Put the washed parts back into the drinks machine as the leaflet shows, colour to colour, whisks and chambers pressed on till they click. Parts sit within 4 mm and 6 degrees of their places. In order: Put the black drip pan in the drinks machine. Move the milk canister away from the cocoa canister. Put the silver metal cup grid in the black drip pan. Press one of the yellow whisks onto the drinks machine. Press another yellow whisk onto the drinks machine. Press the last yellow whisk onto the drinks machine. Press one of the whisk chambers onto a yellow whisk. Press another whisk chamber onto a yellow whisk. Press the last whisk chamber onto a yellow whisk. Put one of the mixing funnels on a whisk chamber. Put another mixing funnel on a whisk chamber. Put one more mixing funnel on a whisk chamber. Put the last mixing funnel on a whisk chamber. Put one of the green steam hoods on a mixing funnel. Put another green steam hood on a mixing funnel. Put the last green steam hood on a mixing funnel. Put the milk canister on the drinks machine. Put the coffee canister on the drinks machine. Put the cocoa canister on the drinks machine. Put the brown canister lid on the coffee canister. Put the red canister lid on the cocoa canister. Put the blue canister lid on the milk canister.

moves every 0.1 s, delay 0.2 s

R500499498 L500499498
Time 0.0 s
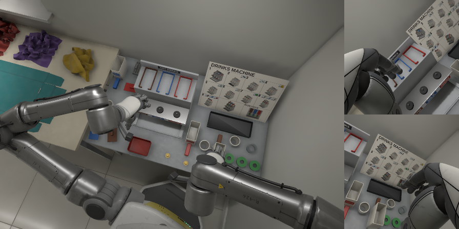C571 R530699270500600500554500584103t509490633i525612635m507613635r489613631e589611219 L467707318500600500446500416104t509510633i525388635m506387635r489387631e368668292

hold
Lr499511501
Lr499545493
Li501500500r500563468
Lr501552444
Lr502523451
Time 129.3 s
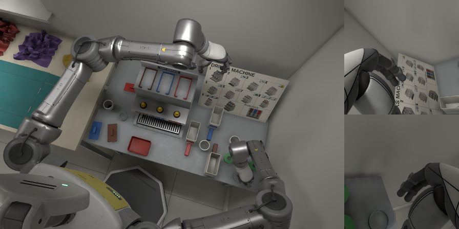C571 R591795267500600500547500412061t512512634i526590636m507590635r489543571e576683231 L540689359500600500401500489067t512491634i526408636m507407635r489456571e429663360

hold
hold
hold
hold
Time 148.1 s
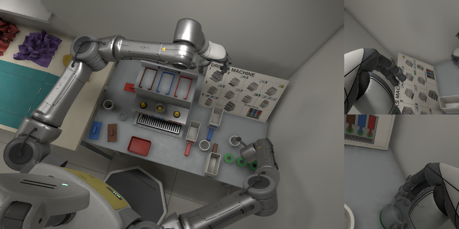C571 R615809306500600500589500547039t514523634i526578635m506579635r489543568e572690244 L540689359500600500401500489067t512491634i526408636m507407635r489456571e429662360

R476475507500502500500t504541485i497478494r500501497
R462478512500502500500t504540485r500501497
R451479517500502500500t504541485r500501497
R448479518500502500500t504541485r500501498
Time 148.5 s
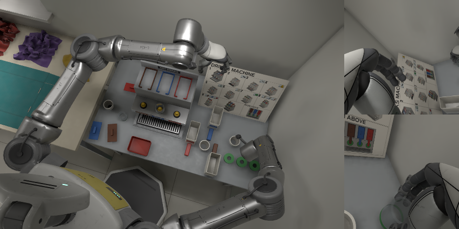C571 R611800307500600500589500545038t514523634i527577635m507578635r489544564e573681242 L540689359500600500401500489067t512491634i526408636m507407635r489456571e429662360

R447479518499503500500t504541485r500501498e491485521
R448479518499503500500t504541485r500501499
R448479518499503501500t504541485r500502499
R448479518499504501500t504541485
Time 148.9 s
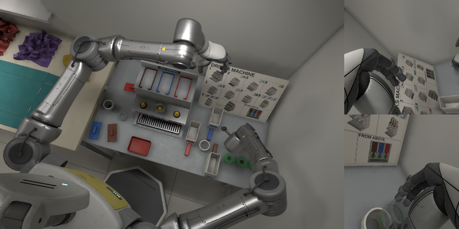C571 R588790315501600501591499541039t514523634i526577635m506578635r489545561e570672249 L540689359500600500401500489067t512491634i526408636m507407635r489456571e429662360

R448478518500504500500t504541485
R449478519500503500500t504541485
R448479518499503500500t504541485
R448478518499503500500t503541485e479492531
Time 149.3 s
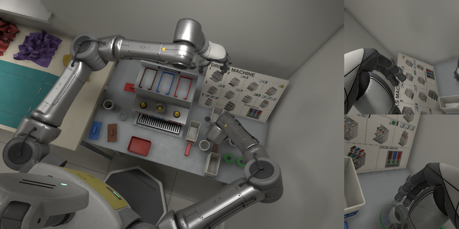C571 R567782323500600501593499537039t514523634i526577635m506578635r489547560e566668258 L540689359500600500401500489067t512491634i526408636m507407635r489456571e429662360

R449479518500504500500t503541485e478492530
R449478518500504501500t503541485e477492529
R449478518500503501500t503541485e476495529
R449478518499503500500t503541485
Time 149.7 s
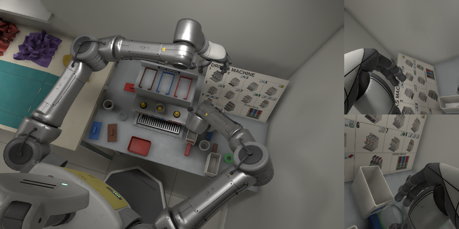C571 R547773331500600501595499532039t514523634i526577635m506578635r489547560e557664270 L540689359500600500401500489067t512491634i526408636m507407635r489456571e429662360

R450478518499503500500t503541485
R450477518500503500500t503541485
R451478517500502500500t503541485
R453479516500502500500t503541485
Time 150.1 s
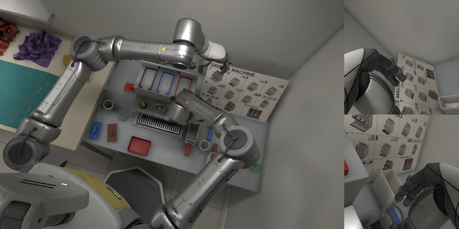C571 R529765337500600500596500528038t514523634i526577635m506578635r489547560e549662278 L540689359500600500401500489067t512491634i526408636m507407635r489456571e429662360

R462486513t503541485
R473496509500501500500t503541485m500479493
R485506505500501501500t503541485
R494512501t503541485
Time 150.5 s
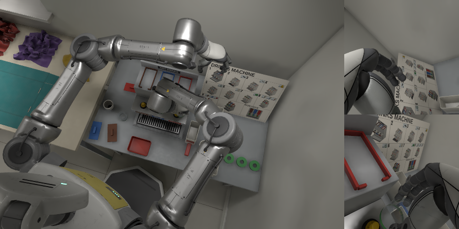C571 R509757345501600500597500525038t514523634i526577635m506578635r489547560e535660289 L540689359500600500401500489067t512491634i526408636m507407635r489456571e429662360

R500511499t503541484
R500506499501500500500t503541485
Rt503541485
Rt503541485
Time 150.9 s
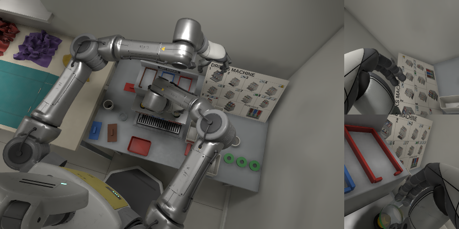C571 R507761346500600500597500524039t514523634i526577635m507578635r489547560e534663290 L540689360500600500401500489067t512491634i526408636m507407635r489456571e429662360

Rt503541485
Rt503541485
R500499498t503541485
R501500498t503541485
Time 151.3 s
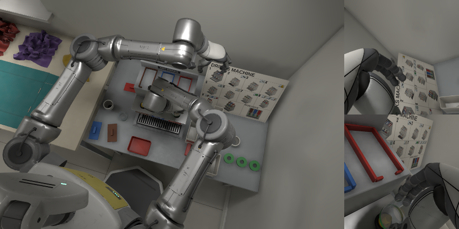C571 R507762346500600500597500524039t514523634i526577635m507579635r489547560e534664291 L540689359500600500401500489067t512491634i526408636m507407635r489456571e429662360

Rt503541485
Rt503541485
R500499499t503541485
Rt503541485
R500500499t503541485
R499505499t503541485
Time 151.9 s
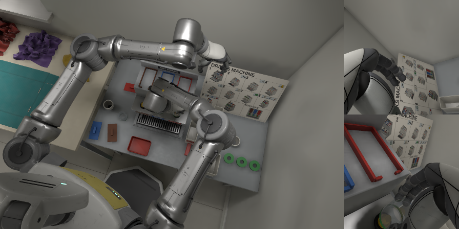C571 R507762346500600500597500524039t514523634i526577635m507579635r489547560e534664290 L540689359500600500401500489067t512491634i526408636m507407635r489456571e429662360

R499512500499500500500t503541485
R499516500t503541485
R500515500t503541485
R500510499t503541485
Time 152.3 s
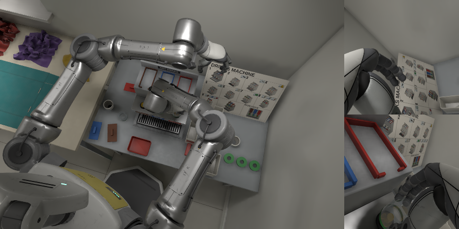C571 R507767346500600499597501524039t514523634i526577635m507579635r489547560e534667291 L540689359500600500401500489067t512491634i526408636m507407635r489456571e429662360

R500506498t503541485
R500503499t503541485
R499503499t503541485
Rt503541485
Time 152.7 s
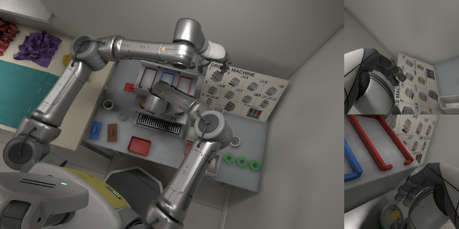C571 R507770346500600499597500524039t514523634i526577635m507579635r489547560e533669292 L540689359500600500401500489067t512491634i526408636m507407635r489456571e429662360

Rt503541485
R500499499t502541485
Rt502541485
Rt502541485
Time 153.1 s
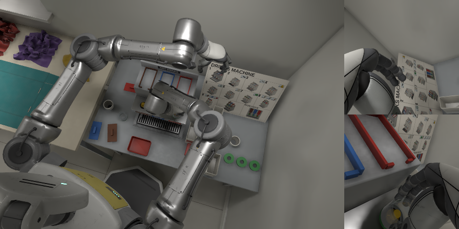C571 R507771346500600499597500524039t514523634i526577635m507579635r489547560e533670292 L540689359500600500401500489067t512491634i526408636m507407635r489456571e429662360

R500502499t502541485
R499506499t502541485
R499508499t502541485
R499510499t502541485
R500513499t502541485
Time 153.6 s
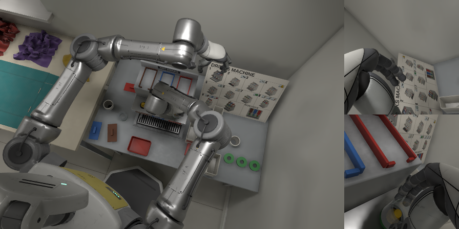C571 R507772346500600500597500524039t514523634i526577635m507579635r489547560e533671292 L540689359500600500401500489067t512491634i526408636m507407635r489456571e429662360

R500515499t504541485
R500515499t504541485
R499513498499500500500t505541485
R499509498t505541485
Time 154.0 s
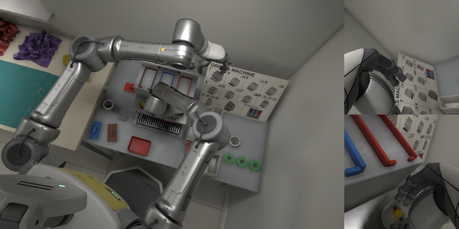C571 R507772346500600500597500524038t514522634i526576635m507578635r489547560e533672292 L540689359500600500401500489067t512491634i526408636m507407635r489456571e429662360

R499504498t505542485
R499500498t505542485
R499496498t505542485
R499496498t505542485
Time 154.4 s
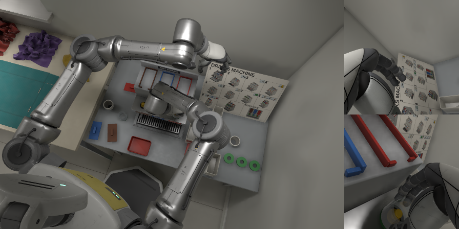C571 R507772346500600499597500524038t514522634i526576635m507578635r489547560e532671292 L540689359500600500401500489067t512491634i526408636m507407635r489456571e430662360

Rt505542485m499479492
Rt505542485
Rt505542485
Rt505541485
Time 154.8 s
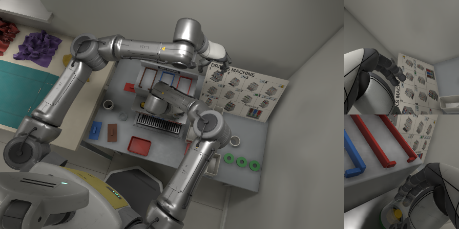C571 R507772346500600499597500524039t514522634i526577635m507578635r489547560e533671292 L540689360500600500401500489067t512491634i526408636m507407635r489456571e429662360

Rt505541485
Rt503532491i498484496m499484495 Lt500498500i500501500m500502500
Rt501511498i499494499m500494499 Lt500495500i499502500
Rt500499500i500501500m501500500 Lt501481499i499509500m499509499r500500498
Rm500501500 Lt500497500i500501500m500502500r500501500
Ri500501500 Lt499504500m500499500
Rt500500499m500500499 Lr500500501
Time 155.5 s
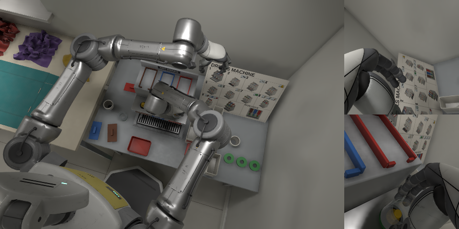C571 R507772346500600499597500524043t514520634i527579636m507580636r489547560e533671292 L540689359500600500401500489049t514479634i525414636m507414635r489456570e429662360

Rt500498500i499502500m500502500 Li500499500
Rt499493500i499506500m500506500r500499503
Rt499493500i499510499m500509499r500497507
Rt499496500i499506500m500505500r500497507
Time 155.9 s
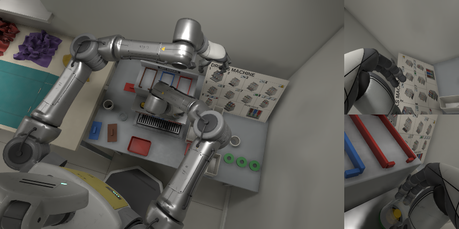C571 R507771346500600499597500524048t513518634i526582636m507583636r489547561e533670292 L540689359500600500401500489061t512488634i526410636m507410635r489456571e429662360

Ri500501500m500501500r500498507
Rt500501500
R500498499i500499500r500500503
R500492499
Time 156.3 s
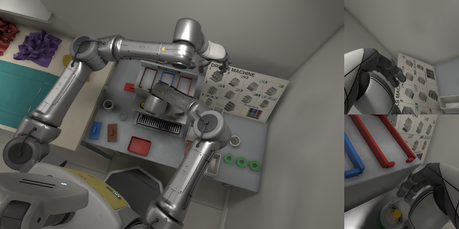C571 R507771346500600499597500524057t513514634i526587635m507588635r489543570e533670292 L540689359500600500401500489061t512488634i526410636m507410635r489456571e429662360

R500484499 L498500499
R500475497 L492505498500502500500
R502472493 L485511498500504500500
R506478483 L476519498500507500500
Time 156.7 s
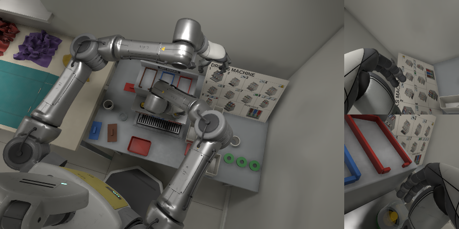C571 R507766345500600499597500524056t513514634i526587635m507588635r489544571e534666291 L539690359500600500401500490061t512488634i526410636m507410635r489456571e428663360

R511489471500499500500 L469527498500510500500
R518498460 L463533498500512500500
R524503453500499500500 L460536497500514500500
R530507451 L458538496499516501500
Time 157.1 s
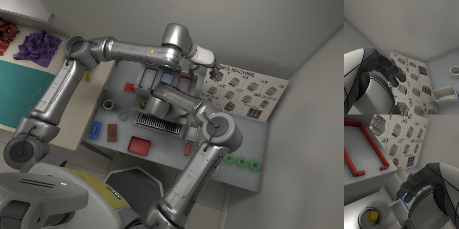C571 R511760338500600500597500525056t513515634i526587635m507588635r489544571e538661287 L529698359501600500400501500061t512488634i526410636m507410635r489456571e420668365

R535508454499498500500 L458538496499518501500
R542508464 L458537497499519501500
R548507476500498500500e527496466 L458538497500519501500
R552507491 L459537497500520501500
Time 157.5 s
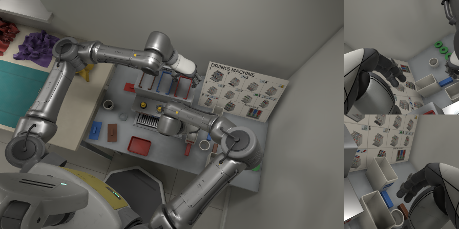C571 R524763319500600500596500527056t513515634i526587635m507587635r489544571e551658275 L512714358501600500403501523061t512488634i526410636m507410635r489456571e404679370

R554506503500499500500 L459536498499520501500
R552505513 L460535498499520501500e473517499
R548504518500499499500 L461535498499519501500e474516498
R540503518500499499500 L461534497500520501500e476516497
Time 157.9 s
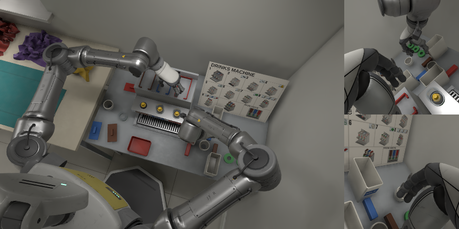C571 R548766318499600500596501528056t513515634i526587635m507587635r489544571e562657260 L494731357500600500415500552061t512488634i526410636m507410635r489456571e387690371

R532503516 L461534497500520501500e480515497
R523501513501499500500 L461533497499520501500
R516500508 L461533497499520501500
R508499504 L461533498500520500500
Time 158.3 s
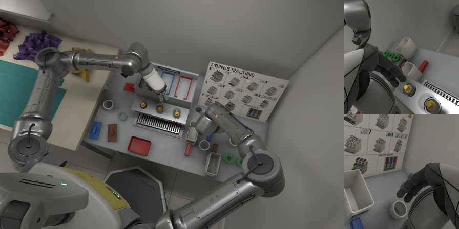C571 R562768324500600499595501530056t513515634i526587635m507587635r489544571e564659257 L478745357500600500432500574061t512488634i526410636m507410635r489456571e376696369

L461534498500519500500
L460536497500519501500
L459536497500519501500
L458536497500519501500
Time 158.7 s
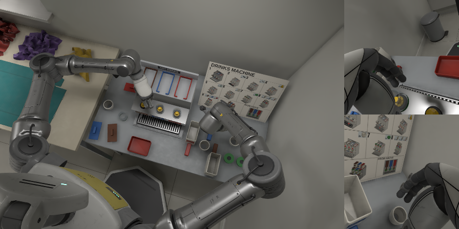C571 R564768326500600500595500530056t513515634i526587635m507587635r489544571e565660257 L462759356501600500455500589061t512488634i526410636m507410635r489456571e368702367

L458536497500519501500
L458537497500518501500
L459537497500517501500
L460536497500515501500e487507494
